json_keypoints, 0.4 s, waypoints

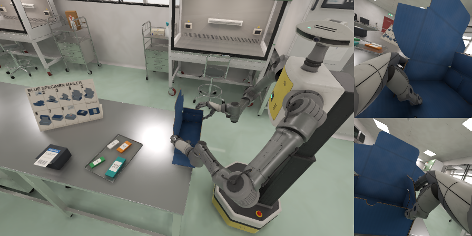R 512 -81 106, 65 19 -74, 76 -18 62, 68, tips 12 11 135, 22 95 136, 6 97 135, -12 98 131. L 595 119 33, 17 -85 -49, -97 -6 -24, 88, tips 10 -1 135, 24 -105 135, 6 -104 135, -12 -99 131. Base. Camera 427 874 894, 20 -72 -66, -96 -29 3
{"right": {"points": [434.4, -103.2, 194.9, 478.4, -73.0, 78.7, 545.7, -88.6, 133.7], "thumb": [12.1, 11.3, 134.7], "index": [22.1, 94.8, 136.2], "middle": [6.4, 97.0, 135.3], "ring": [-11.7, 97.8, 131.5]}, "left": {"points": [574.6, 222.0, 92.2, 542.9, 116.4, 20.5, 647.4, 122.5, 46.3], "thumb": [10.4, -1.0, 134.7], "index": [24.3, -105.4, 135.3], "middle": [6.5, -104.4, 135.4], "ring": [-11.6, -98.9, 131.2]}, "base": [0.0, 0.0, 0.000]}

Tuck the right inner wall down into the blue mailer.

{"right": {"points": [454.0, -112.9, 196.1, 472.8, -71.1, 69.2, 573.2, -83.2, 140.1], "thumb": [8.5, -11.2, 132.8], "index": [25.4, 113.1, 134.4], "middle": [6.4, 110.6, 135.3], "ring": [-11.8, 111.5, 131.6]}, "left": {"points": [573.0, 219.9, 88.8, 541.0, 114.6, 15.9, 647.3, 120.6, 43.6], "thumb": [8.9, 2.2, 134.1], "index": [25.0, -103.9, 135.7], "middle": [6.5, -103.7, 135.4], "ring": [-11.6, -99.5, 131.2]}}
